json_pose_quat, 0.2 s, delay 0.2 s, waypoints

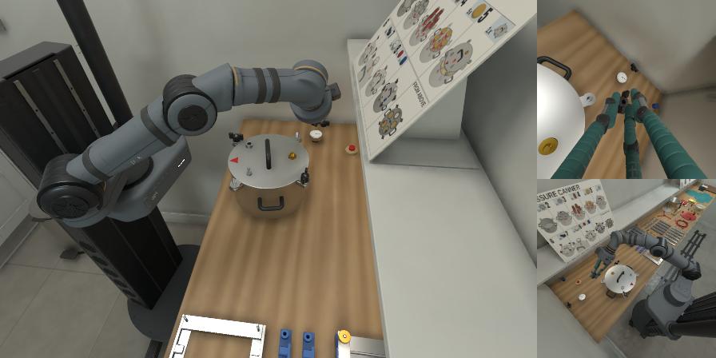R 484 360 203, -6 70 -71, -6 71 70, 25. Base. Camera 626 -389 712, -26 65 -72, 94 34 -4
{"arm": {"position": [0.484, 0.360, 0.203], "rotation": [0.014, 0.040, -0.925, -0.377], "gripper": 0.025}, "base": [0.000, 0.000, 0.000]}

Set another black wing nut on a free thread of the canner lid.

{"arm": {"position": [0.470, 0.339, 0.201], "rotation": [0.032, 0.073, -0.923, -0.375], "gripper": 0.020}}
